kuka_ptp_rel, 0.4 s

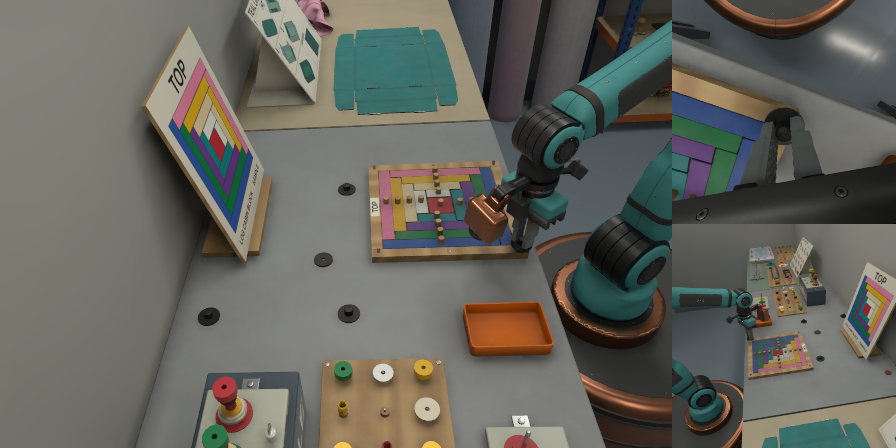R joints -28 -24 133 0 71 -7, 359 158 43, 0 0 -100, -57 82 0, 14. Camera 638 907 767, 7 -74 -67, -100 -3 -6

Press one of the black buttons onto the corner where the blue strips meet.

PTP_REL {A1 -0.08, A2 0.19, A3 0.53, A4 0.00, A5 -0.71, A6 0.09}
GRIP(0.4)
